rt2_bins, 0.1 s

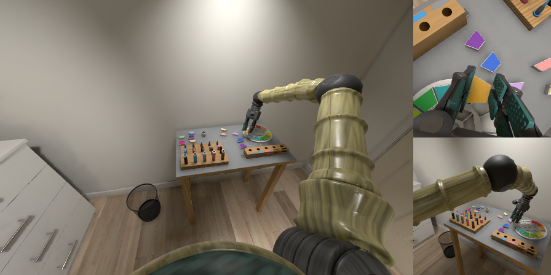R 740 -666 85, -16 35 -92, 94 33 -4, 34. Camera 128 -41 666, 71 -34 -62, -43 -90 0

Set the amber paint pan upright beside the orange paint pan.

0 125 107 128 127 129 155 201
